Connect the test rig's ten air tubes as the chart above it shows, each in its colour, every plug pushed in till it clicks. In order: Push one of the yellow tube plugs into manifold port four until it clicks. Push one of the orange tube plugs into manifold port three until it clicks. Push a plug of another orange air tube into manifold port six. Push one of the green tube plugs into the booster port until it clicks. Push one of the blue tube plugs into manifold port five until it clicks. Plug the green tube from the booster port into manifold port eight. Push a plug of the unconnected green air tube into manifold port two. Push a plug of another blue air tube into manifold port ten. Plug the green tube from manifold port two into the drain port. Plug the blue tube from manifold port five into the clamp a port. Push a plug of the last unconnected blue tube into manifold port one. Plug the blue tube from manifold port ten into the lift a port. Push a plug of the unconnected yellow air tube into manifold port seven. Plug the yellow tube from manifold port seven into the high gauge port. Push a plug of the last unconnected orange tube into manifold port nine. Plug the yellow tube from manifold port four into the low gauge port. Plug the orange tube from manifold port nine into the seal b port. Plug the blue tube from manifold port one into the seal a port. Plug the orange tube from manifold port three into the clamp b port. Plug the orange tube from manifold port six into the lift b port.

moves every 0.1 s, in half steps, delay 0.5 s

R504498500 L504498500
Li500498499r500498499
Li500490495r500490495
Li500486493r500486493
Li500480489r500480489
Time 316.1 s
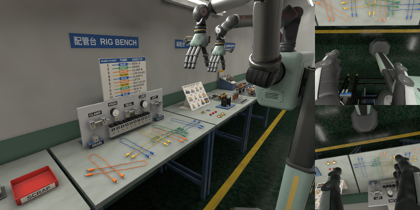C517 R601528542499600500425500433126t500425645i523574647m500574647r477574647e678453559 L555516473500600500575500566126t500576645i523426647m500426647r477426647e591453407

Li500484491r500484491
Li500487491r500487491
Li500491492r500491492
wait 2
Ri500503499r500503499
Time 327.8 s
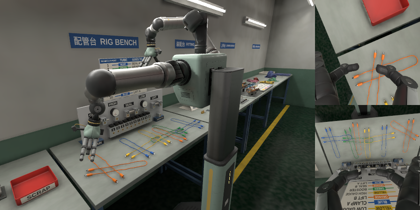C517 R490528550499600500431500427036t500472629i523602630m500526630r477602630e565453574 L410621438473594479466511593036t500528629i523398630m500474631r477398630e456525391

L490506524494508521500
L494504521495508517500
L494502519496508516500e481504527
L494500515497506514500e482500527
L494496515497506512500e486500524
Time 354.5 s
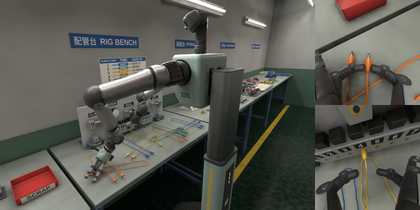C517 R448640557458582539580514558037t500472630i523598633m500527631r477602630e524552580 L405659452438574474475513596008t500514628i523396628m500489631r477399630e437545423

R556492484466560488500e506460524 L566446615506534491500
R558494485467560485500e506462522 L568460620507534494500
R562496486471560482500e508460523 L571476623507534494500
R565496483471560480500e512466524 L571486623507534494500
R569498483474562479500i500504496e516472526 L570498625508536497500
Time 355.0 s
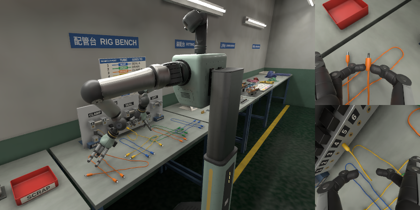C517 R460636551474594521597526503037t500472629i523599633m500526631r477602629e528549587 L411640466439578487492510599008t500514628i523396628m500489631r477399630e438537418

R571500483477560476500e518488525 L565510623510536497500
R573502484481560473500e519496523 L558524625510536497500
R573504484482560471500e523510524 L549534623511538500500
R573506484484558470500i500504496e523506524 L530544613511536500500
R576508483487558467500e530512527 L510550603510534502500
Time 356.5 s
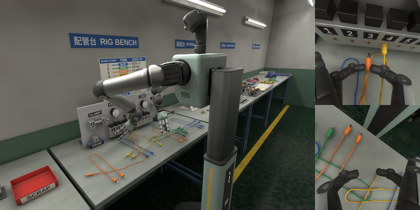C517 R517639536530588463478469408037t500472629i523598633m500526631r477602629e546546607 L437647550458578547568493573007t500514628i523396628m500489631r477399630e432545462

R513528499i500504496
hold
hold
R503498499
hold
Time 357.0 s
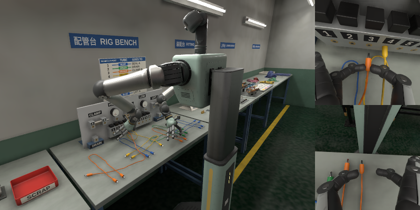C517 R537650532544575450436487425037t500472629i523598633m500526631r477602629e555560608 L436647551458577547568493573007t500514628i523396628m500489631r477399630e432545462

Ri500504496
hold
hold
hold
hold
Ri500504497 L501498498
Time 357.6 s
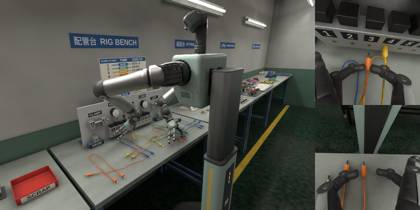C517 R538653532545574449435488425037t500472629i523597634m500526631r477602629e556562607 L436647551458577547568492573007t500514628i523396628m500489631r477399630e432545462

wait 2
Ri500504496
Ri500504497
Rt500501500m500498500
R502504501t500505500m500495500 L499496504502500501500
R502508501502502501500m500495500 L492494510503500503500
R504512501m500495500 L489494511504500506500
R504516501t500503500m500495500 L492496510
R503518499m500495500 L494496509
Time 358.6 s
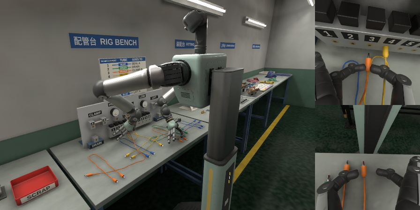C517 R538653532545574449435488425037t500472629i523600632m500526631r477602629e556562607 L436647550458577547568492573007t500514628i523396628m500489631r477399630e432545462

R503516499t500503500m500495500 L495496507502500501500
R502512501t500503500m500495500 L495498507
R503508499t500504500m500495500 L493498506
R503504499t500504500m500495500 L493498508
R503504499t500504500m500495500 L492498510
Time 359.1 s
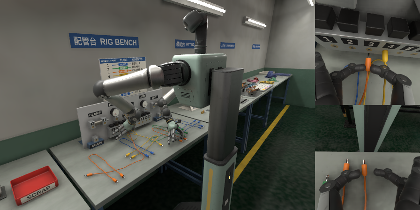C517 R538656532544574449434488426026t500476629i523603629m500520631r477602629e556563607 L434647552456575549568493573007t500514628i523396628m500489631r477399630e432545463

Rt500504500m500495500 L492496510
Rm500495500 L491496511
Rt500501500m500496498
Rt500507496i500496504m500487491r500496503
Rt500513492i500494505m500479483r500494505
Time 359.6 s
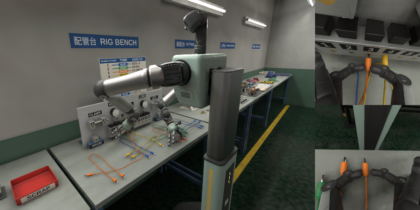C517 R539659532544574450434488425015t500480629i523603629m500513631r477602629e556565606 L432647554456575550569492572008t500514628i523396628m500489631r477399630e432545464

Rt500515490i500494505m500476481r500494505
Rt500517490i500494505m500475480r500494505
Ri500494505r500494505 Lt500487492m500521486
R502502501i500494505m500474480r500494505 L499496502t500495497m500509495
Ri500493505r500494505 L503496499t500501500m500501500
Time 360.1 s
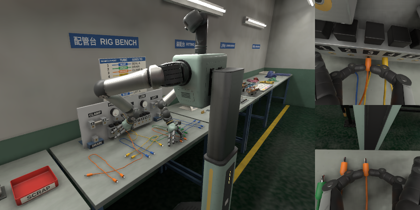C517 R539659532544574450434488425009t500483628i523602629m500509630r477602630e556565606 L431646555456575550569492572008t500514628i523396628m500489631r477399630e432545464

L505498498m500499500
L506498496t500501500
L509502489t500501500m500499500
Ri500498501r500494505 L512506481t500503500m500497500
L510506485t500505500m500496500
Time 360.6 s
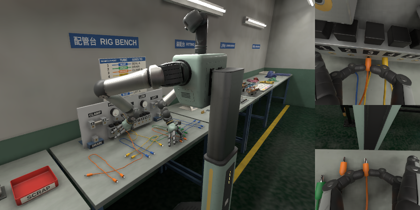C517 R538659532544574449434488426008t500484628i523594637m500509631r477599632e556565606 L431646555456575550568492572008t500514628i523396628m500489631r477399630e432545464

L505504493
Ri500497502r500492506 Lt500502500m500497499
hold
Li500501501m500499500r500499499
hold
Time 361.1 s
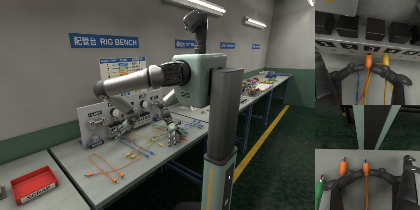C517 R538659532543574449434487426008t500484628i523588640m500509631r477598633e556565606 L432647553456575550568492572011t500516628i523396628m500487631r477399630e432545463

Ri500501499 Lt500498501m500501501
Lt500495501m500505500
hold
Ri500498501 Lt500495500m500506499r500498498
Lt500496500m500505500
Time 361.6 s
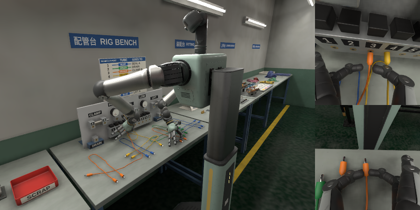C517 R538659532543574449434487426008t500484628i523585642m500509631r477597634e556565606 L433648553456575550568492572018t500519628i523397628m500483630r477399630e432545463

Lt500502500m500505500
Lm500505500
Ri500498501 Lm500505500
Lt500498499m500502499r500498498
Lt500491496i500502502m500509494r500500499
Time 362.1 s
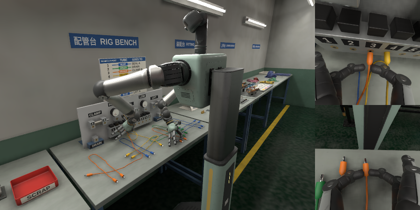C517 R538659532543574449434487426008t500484628i523585642m500509631r477597634e556565606 L433648552456575550568492572009t500515629i523397629m500488630r477399631e432545462

Lt500496500i500500499m500502500r500498498
L499500502t500498500m500501500
L497502503t500493496i500501501m500511493r500498498
L493500506t500487492i500503502m500520486r500501501
L489498511t500483488i500505504m500525480r500505504
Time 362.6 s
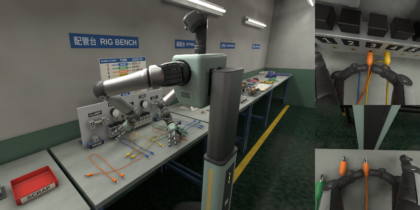C517 R538659532543574449434487426008t500484628i523582644m500509631r477597634e556565606 L433648552456575550568492572004t500516629i523397629m500494630r477400632e432545462

L486496514t500484490i500507505m500522483r500506504
L483494515t500487492i500506505m500518487r500505504
L483492517i500507505r500504503
L480492518t500487493i500506504m500518488r500505503
Li500503502m500519487r500502501
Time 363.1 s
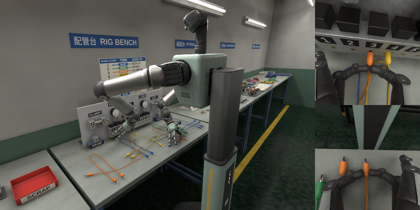C517 R538659532543574449434487426008t500484628i523582644m500509631r477597634e556565606 L432649553456575550569492572000t500513628i523402633m500497629r477403634e432545463

L484492513t500486492i500502501
Li500503501m500520486r500503502
Lm500520485r500505503
Ri500502498r500499501 Lt500485491i500504502m500521484
Ri500512492r500508493 Li500506503
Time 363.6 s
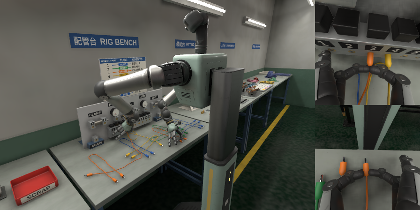C517 R538659532543574449434487426008t500484628i523582644m500509631r477597634e556565606 L431649554457575550569492572000t500512627i523411640m500498627r477411640e432546464

Ri500516490r500511489 Li500507504r500503501
Ri500516489r500512488
Ri500513490r500506494 Li500506503r500503501
Rr500501500 Li500505502r500504502
Rr500497503 Lr500504502
